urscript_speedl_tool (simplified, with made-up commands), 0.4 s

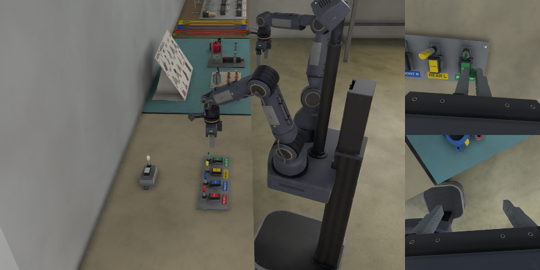R 290 931 2036, 0 100 0, 43 0 90, 110. L 11 1077 1497, 0 100 0, 8 0 100, 11. Base. Camera 1177, -2 57 82, 100 3 0

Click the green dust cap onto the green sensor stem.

right: speedl(in_tool([0.000, 0.000, 0.000, 0.00, 0.00, 0.00]), a=5)
right: rq_move(0)
left: speedl(in_tool([0.028, -0.028, 0.021, 0.00, 0.00, 0.00]), a=5)
left: rq_move(241)
set_base([0.000, 0.000, 0.000])
